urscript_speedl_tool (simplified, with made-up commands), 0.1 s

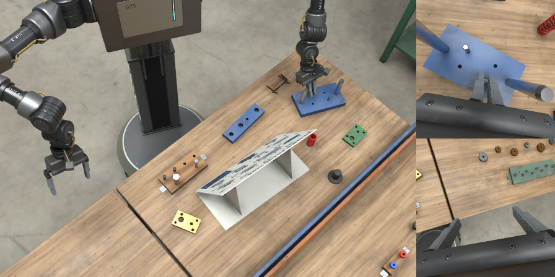R -434 1407 607, 1 91 -42, -76 -26 -59, 110. L 453 1630 1118, 24 90 -35, -84 1 -54, 8. Base. Camera 1679, 1 88 48, 100 -1 0

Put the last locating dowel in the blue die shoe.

right: speedl(in_tool([0.000, 0.000, 0.000, 0.00, 0.00, 0.00]), a=5)
right: rq_move(0)
left: speedl(in_tool([0.000, 0.000, 0.000, 0.00, 0.00, 0.00]), a=5)
left: rq_move(208)
set_base([0.000, 0.000, 0.00])
